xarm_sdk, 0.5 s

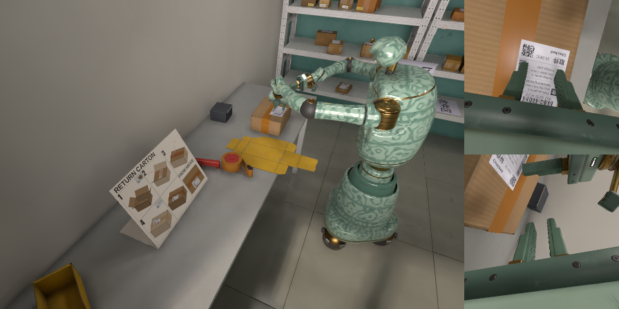R 617 -109 964, 77 52 -36, 1 56 83, 18. L 631 -8 886, 1 -43 -90, -100 0 -1, 40. Base. Camera 282 1461 1725, 32 -71 -63, -91 -41 0
right.set_servo_cartesian([617.1, -108.7, 964.1, 113.7, 25.1, 134.7])
right.set_gripper_position(140)
left.set_servo_cartesian([630.7, -8.0, 885.8, -179.6, -25.5, -90.1])
left.set_gripper_position(313)
base.move(0.0, 0.0, 0.0)

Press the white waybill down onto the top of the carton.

right.set_servo_cartesian([617.8, -135.8, 1011.6, 113.8, 25.1, 134.5])
left.set_servo_cartesian([631.4, -22.6, 879.8, -179.4, -25.5, -89.9])
base.move(-0.1, -0.1, 0.0)
